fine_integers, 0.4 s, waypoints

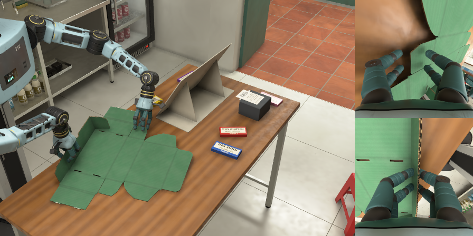R 363 -114 840, 0 10 -99, -100 -1 0, 0, tips 19 -5 129, 19 7 130, -19 7 130, -19 -5 129. L 566 173 819, -3 -54 -84, 2 -84 54, 44, tips 19 30 131, 19 -30 131, -19 -31 131, -19 30 131. Base. Camera 1140 -1170 1984, -23 76 -61, 96 29 0
36327,-11367,83977,-21793,21531,1089,0,1866,-501,12917,1857,719,12957,-1857,670,12976,-1857,-545,12888,56583,17270,81877,25656,91,-415,4424,1864,3019,13064,1857,-3024,13118,-1857,-3056,13113,-1857,3037,13127,0,0,0

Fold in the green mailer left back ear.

36318,-11350,83979,-21771,21507,1173,0,1866,1699,11617,1857,-3047,9781,-1857,-3129,9676,-1857,2960,10049,56573,15978,81863,25694,108,-377,4469,1864,3125,13112,1857,-3054,13122,-1857,-3018,13154,-1857,3147,13113,-2,-8,-2
